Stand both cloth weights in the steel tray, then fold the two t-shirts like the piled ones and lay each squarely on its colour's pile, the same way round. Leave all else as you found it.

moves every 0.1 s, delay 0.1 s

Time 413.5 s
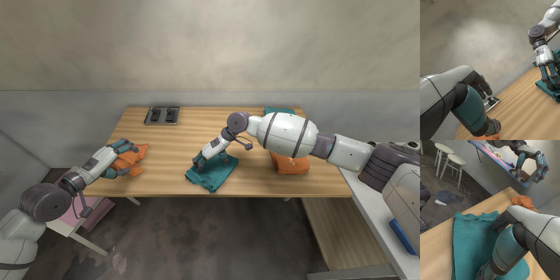C548 R501662353500600500405500468109t521494653i530622655m506623655e617591304 L421631340527577558467564430064t521484653i530400654m506400655e359616184 E500548

R500502485499484499500
R500502486499484499500
R499501487499484499500
R500501487499485499500
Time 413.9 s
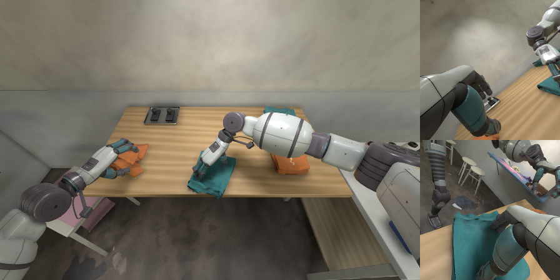C548 R502662347500600500415500447109t521493653i530622655m506623655e614591305 L421631340527577558467564430064t521484653i530400654m506400655e359616184 E500548

R500501487499486500500
R500502487499486500500
R500502488499486499500
R500501492500490499500
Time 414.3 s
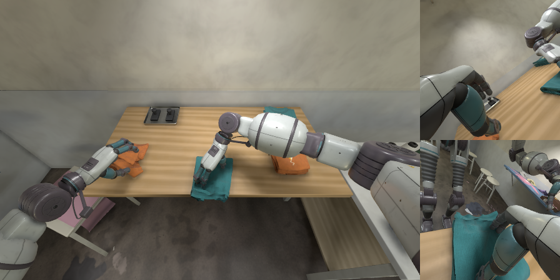C548 R501662341500600499429499430109t521493653i530622655m506623655e611592307 L421631340527577558467564430064t521484653i530400654m506400655e359616184 E500548

hold
R500501499
hold
hold
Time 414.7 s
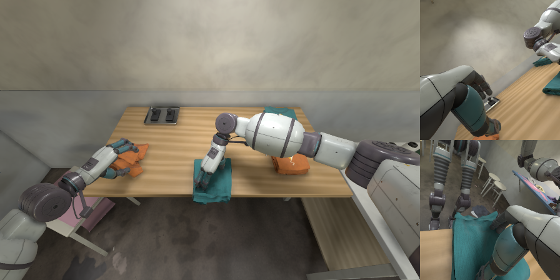C548 R501662339500600499435500424109t521493653i530622655m506623655e610592308 L421631340527577558467564430064t521484653i530400654m506400655e359616184 E500548

hold
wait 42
R500489500500501500500 L503500497501500499500
R500478500500504500500 L507501494502500499500
R501471500500508501500e513487498 L511502490503499498500
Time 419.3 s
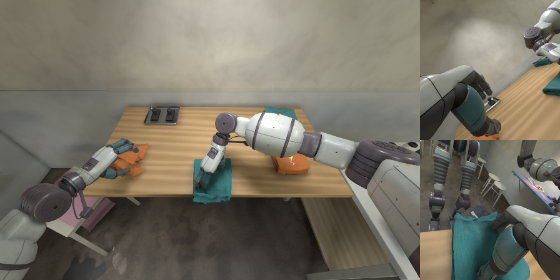C548 R501661339500600499434499425109t521493653i530622655m506623655e610591307 L422631339527576559468565431064t521484653i530400654m506400655e359616183 E500548

R501473499499511502500t500498500i500502500m500501500 L513502488504499498500
R501483499499508502500 L509501492503500499500
R501495500t500499500
R499501501500500500500 L500501501
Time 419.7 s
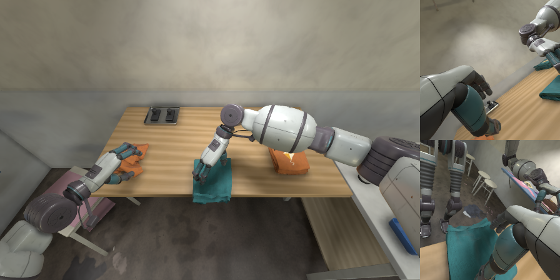C548 R501650339498600499425498434112t521491653i530624655m506624655e616588307 L426632336528573562470569434064t521484653i530400654m506400655e363619179 E500548

R499501501
hold
hold
hold
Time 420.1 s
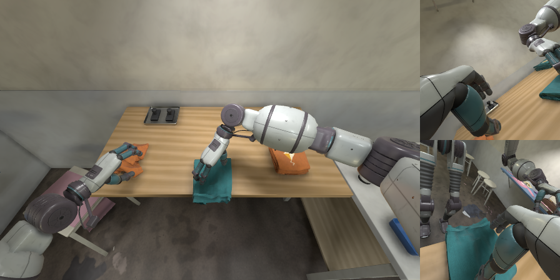C548 R502650339498600499425498433112t521492653i530624655m506624655e616588306 L426632336529573562470568434064t521484653i530400654m506400655e364619178 E500548

R500500500 L500500499
R500500500
L500500500
hold
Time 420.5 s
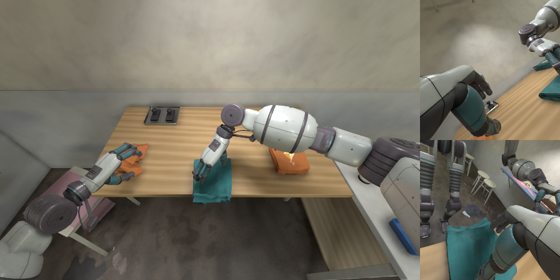C548 R502650339498600499425498433112t521492653i530624655m506624655e616588306 L426632335528573562470568434064t521484653i530400654m506400655e364619178 E500548

hold
R502494499499507502500t500502500i500496500m500497500 L506502495502499499500
R503487498499514504500t500506500i500493500m500493500 L511503491504499498500
R506485497499516505500t500509500i500491500m500490500 L514503488505499498500
R507487497498516505500t500510500i500490500m500489500 L513503489505500498500
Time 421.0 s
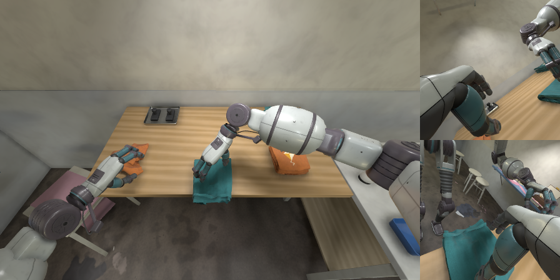C548 R502646338494600498417494444102t521496654i530618655m506619655e620587303 L429633333529570565471571436064t521484653i530400654m506400655e367620175 E500548

R507490497498516505500t500510500i500490500m500489500e524497481 L511506490505500498500
R506491497498516505500t500510500i500489500m500489500 L511506491505499498500
R507492495498516505500t500510500i500490500m500490500 L511506491505499498500
R509493494499516505500t500509500i500495500m500495500 L512506490504500498500
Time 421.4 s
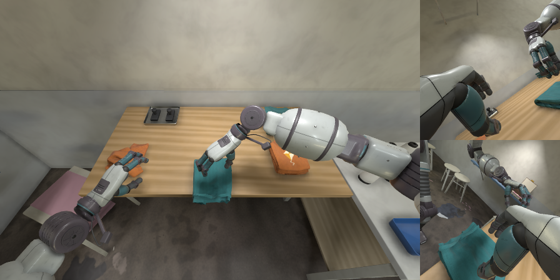C548 R505641337486599497406486469073t521510654i530604655m506604655e632586293 L435635328531563571475578442064t521484653i530400654m506400655e370621169 E500548

R509493495499516505500t500502500i500496500m500497500 L512506490504500498500
R508496495498516505500t500501500 L512506491505499498500
R508497494498516505500 L511506491505499498500
R509498494499516505500t500507499i500495499m500497499e521494476 L512507491504500498500
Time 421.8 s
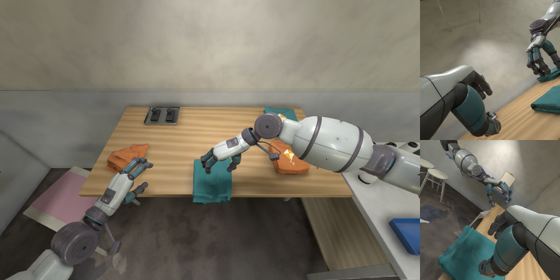C548 R509639334479598499403479493066t521514654i530600655m506601655e642585283 L440637324532557576478582448064t521484653i530400654m506400655e372620166 E500548

R509499494500515506500t500501500i501500500m500499500 L513507490504500498500
R509500492501515507500t500502500i500499500m500499500 L513507490505499498500
R510501491503514509500t500498500i500503500m500501500 L513507490504499498500
R511502490505513510500 L514507490504500498500
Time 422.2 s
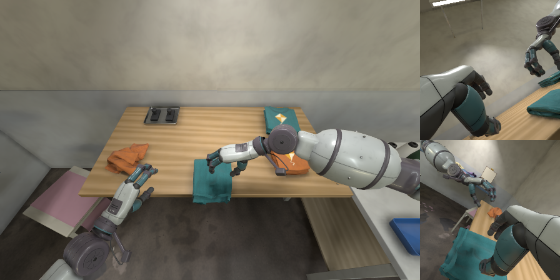C548 R512638332471596505405471512062t521516653i530599655m506600654e648583274 L445639321532551579480586453064t521484653i530400654m506400655e373620164 E500548

R512504488506512510500 L514507489504500498500
R513504487506512510500 L514508489504500498500
R513504486506512510500 L514508489504500498500
R513504486506512510500 L513508490504499498500
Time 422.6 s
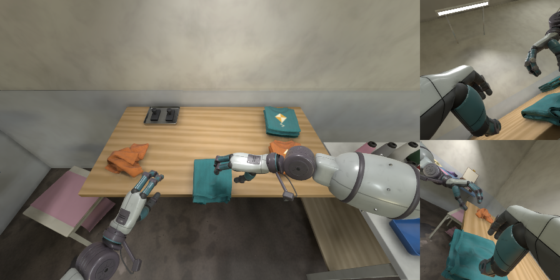C548 R517639328459589519414455526064t521515653i530600654m506600654e657582258 L451642316534546582483589458064t521484653i530400654m506400655e375621163 E500548

R510504488505509508500 L511507493503499499500e503502500
R507504490503506506500 L508506495502500499500e500501502
R504503493502505505500 L506504496502500499500e500501501
R504504494502505504500 L506505496e502502500
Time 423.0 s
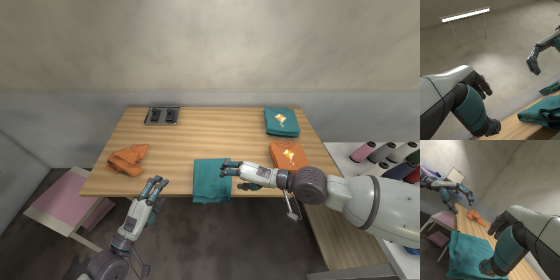C548 R520641323452583529424444533064t521515653i530601654m506600654e661582245 L456645313534541585485591462064t521484653i530400654m506400655e376622163 E500548

R505502493503505504500 L506504495502500500500e502502500
R505503492503505505500 L506504495e503502499
R505503493503506505500 L506504495502500499500e503502500
R504503493503506504500 L506504496
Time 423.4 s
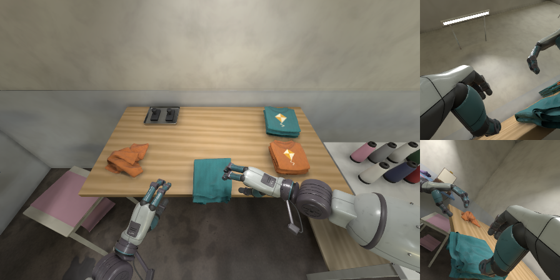C548 R523641320449577537432437537064t521515653i530601654m506600654e661591230 L459647311534538586486593465064t521484653i530400654m506400655e377623162 E500548

R505504493502506504500 L507505496502500499500
R505504492503506505500 L507505495
R505505491503507505500 L508506495502500499500
R505505490503507506500 L509506494503500499500
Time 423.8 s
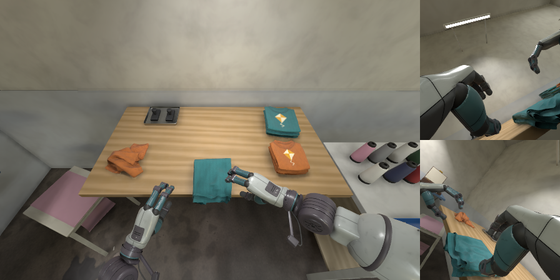C548 R525643318447573544439432540064t521515653i530601654m506600654e658598218 L461649309534536587487593467064t521484653i530400654m506400655e379624162 E500548

R505505488504508507500 L510506493503499499500
R505507486505511509500 L512509492503499499500
R504509484506512510500e464533436 L514511491504500499500
R502510484507512509500e461531440 L515511491504500498500
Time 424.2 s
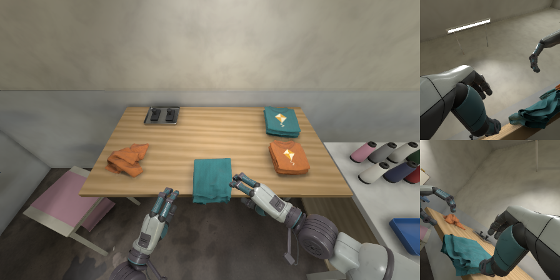C548 R527645313446564555454423544064t521515653i530601654m506600654e651608198 L466652306534531589489595471064t521484653i530400654m506400655e382626162 E500548

R499512484508512508500e461526448 L514513492504499498500
R497516483510512508500e461522456 L514513491503499499500
R495519482511511507500e462519463 L514513491503500499500
R493523482512510507500e462519470 L514515491503500499500
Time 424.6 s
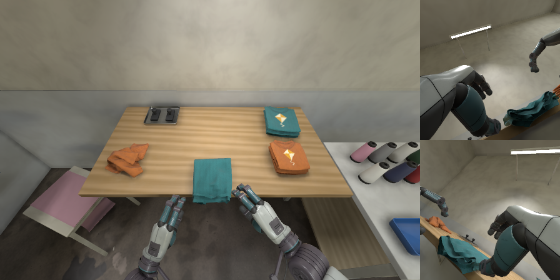C548 R527650306450548572471413539064t521515653i530601654m506600654e635619175 L472657302534525591491597477064t521484653i530400654m506400655e387630162 E500548

R491526483512510507500e461521476 L515516492503500499500
R490528485511510507500 L515516493503499499500
R489528489510510506500 L514516495503499499500
R489525494510509505500 L513514498502500499500
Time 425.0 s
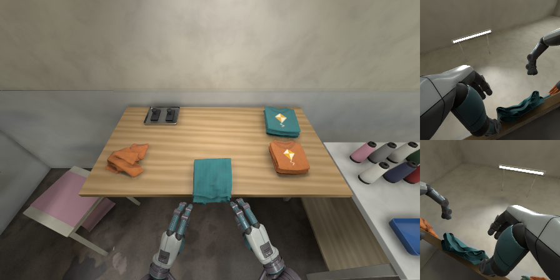C548 R523662299459528587488404525064t521515653i530601654m506600654e613630163 L479664299533519593493598482064t521484653i530400654m506400655e394635164 E500548

R489521501508507504500 L511512503501500499500
R490516509505505503500 L508509510
R492510512502503501500 L506506511
L503502506
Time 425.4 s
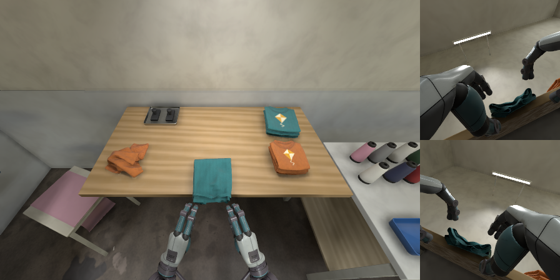C548 R519668301466518592494402516064t521515653i530601654m506600654e601638165 L483668302533517593494599484064t521484653i530400654m506400655e398640167 E500548

hold
R501500499
L500500500
hold
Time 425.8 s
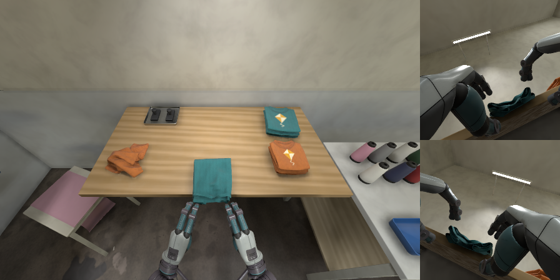C548 R519669302466518592494402517064t521515653i530601654m506600654e601639165 L483668302533518593494598483064t521484653i530400654m506400655e398640168 E500548

hold
R499500501 L499500501
R499500501 L499500501
hold
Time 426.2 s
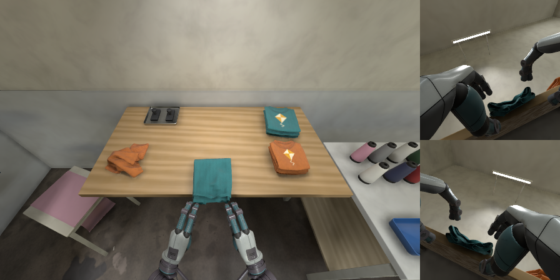C548 R519669302466518592493402517064t521515653i530601654m506600654e601639165 L483668302533518593494598483064t521484653i530400654m506400655e398640168 E500548

hold
R500495500 L500495500
R500488500 L500488500
R500481500 L500481500
R500477500 L501477500
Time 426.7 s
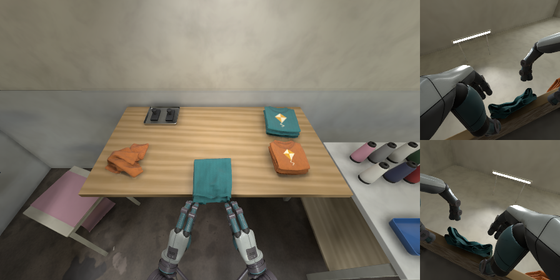C548 R519666302466518592494402517064t521515653i530601654m506600654e601638164 L483666302533518593494598483064t521484653i530400654m506400655e398639167 E500548

R499475500 L501475500
R499475500 L500475500
R499475501 L500475501
R499475501 L500475501e495496497
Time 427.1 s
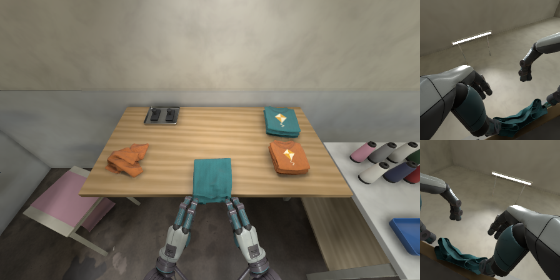C548 R519654302466519592493402517064t521515653i530601654m506600654e602635161 L483654303533518593494598483064t521484653i530400654m506400655e397637163 E500548

R500475501 L500475501
R500475501 L500475500
R499476500 L500475500
R499476500e502497497 L501476501
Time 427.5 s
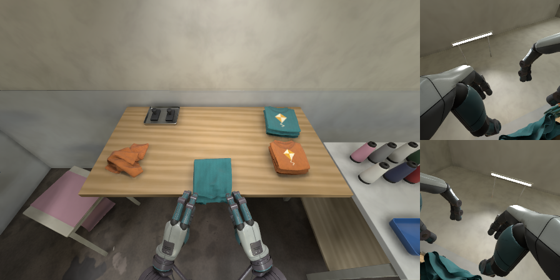C548 R519645303466519592493402517064t521515653i530601654m506600654e603634159 L484644303533518593494598483064t521484653i530400654m506400655e396635161 E500548

R500475501 L501476501
R500475502 L500475501
R499475501 L500475501
R499475501 L500475501
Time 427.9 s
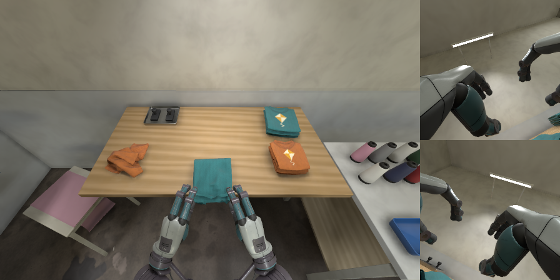C548 R518634303466519592493402517064t521515653i530601654m506600654e603633157 L484634303533518593494598483064t521484653i530400654m506400655e396634159 E500548

R499475501 L500475501
R499475502 L501475502
R499475502 L501475502
R500475502 L500475502
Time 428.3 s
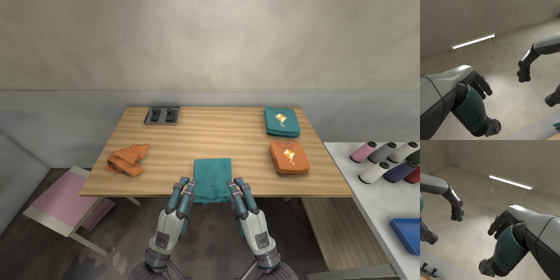C548 R518623304466519592493402517064t521515653i530601654m506600654e601633155 L484623304533518593494598483064t521484653i530400654m506400655e399634157 E500548

R500476501 L500476502
R499476502 L500476502
R499475502 L501475501
R499475502 L500475502
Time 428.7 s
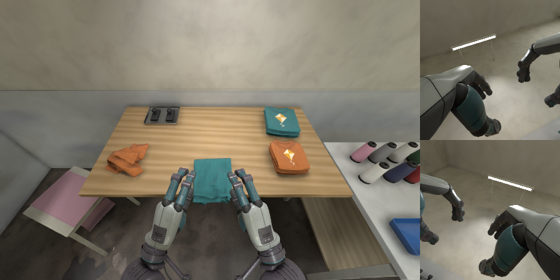C548 R518612305466519592493402517064t521515653i530601654m506600654e597633154 L484612305533518593494598483064t521484653i530400654m506400655e403635155 E500548

R500477502 L500476502
R500483503501500501500 L501482502
L501491501
L500498501
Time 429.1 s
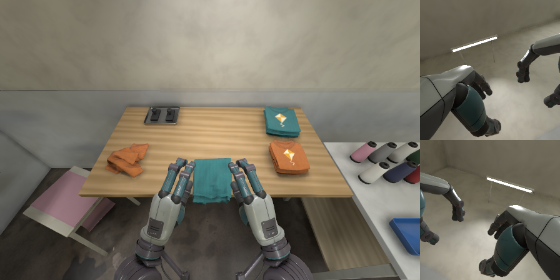C548 R517602306466518592494402517064t521515653i530601654m506600654e593636154 L485602305533518593494598483064t521484653i530400654m506400655e409637154 E500548

hold
hold
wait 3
L500500499
hold
